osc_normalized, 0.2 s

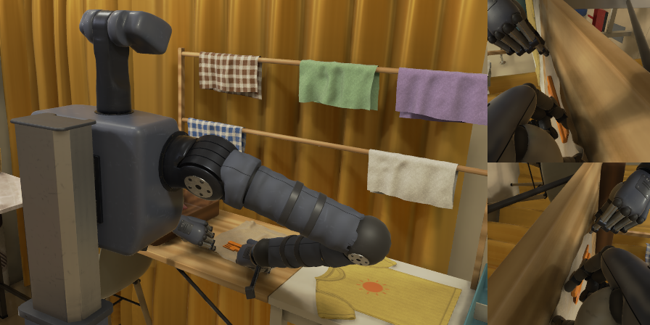R 407 -192 12, 76 -9 -64, 11 99 0, 19, tips 15 23 124, 15 70 125, 6 43 74, -10 40 66, -22 39 60. L 453 11 12, 76 -11 -64, 14 99 0, 19, tips 15 -23 124, 15 -71 125, 6 -44 74, -10 -40 66, -22 -39 60. Base. Camera -715 -689 680, 86 43 -28, 46 -89 4

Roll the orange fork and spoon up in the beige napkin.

[0.000, 0.000, 0.000, 0.000, 0.000, 0.000, 0.95, 0.003, 0.081, -0.019, 0.005, -0.083, -0.019, 0.001, -0.001, -0.016, 0.005, 0.000, -0.016, 0.005, 0.000, -0.013, -0.010, 0.003, -0.004, 0.000, 0.000, 0.000, 0.60, 0.000, 0.000, 0.000, 0.000, 0.000, 0.000, 0.000, 0.000, 0.000, 0.000, 0.000, 0.000, 0.000, 0.000, 0.000, 0.000, 0.000, 0.000]
